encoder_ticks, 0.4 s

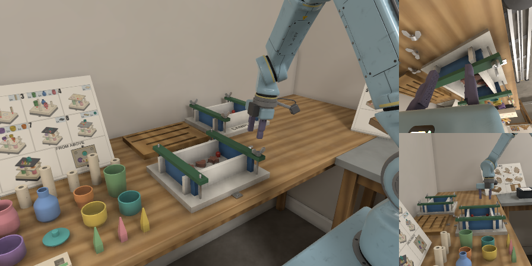R joints 2 27 -12 118 9 42 -112, 492 -67 919, 3 10 -99, -95 32 0, 50. Torso joints 498. Camera -42 525 1251, 75 -53 -39, -58 -82 -1
2071,2360,1910,3394,2154,2522,778,50,498

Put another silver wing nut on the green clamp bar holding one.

2228,2491,1986,3270,2350,2515,696,50,498
